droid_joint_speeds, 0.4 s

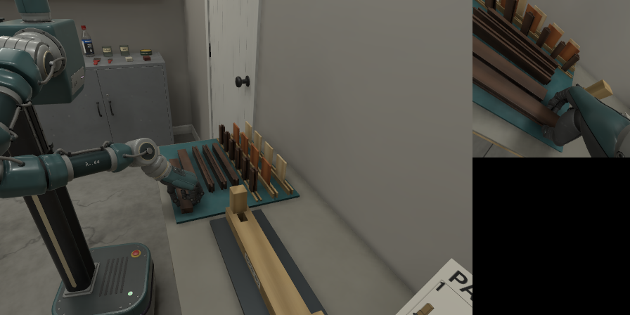R joints -10 70 -21 124 30 -48 44, 408 -267 27, 0 1 -100, 99 14 0, 27, tips 15 25 124, 24 68 125, 6 68 125, -10 40 62, -21 40 56. Torso joints 746. Base. Camera 425 -944 571, 17 85 -51, 98 -19 1

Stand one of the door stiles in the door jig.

[-0.21, 0.01, 0.12, 0.11, -0.19, -0.07, 0.26, 0.87, 0.000, 0.000, 0.000, 0.000, 0.000, 0.000, 0.000, 0.000, 0.000, 0.000, 0.000, -0.006, -0.001, 0.001, -0.005, 0.000, 0.000, 0.000, 0.000]
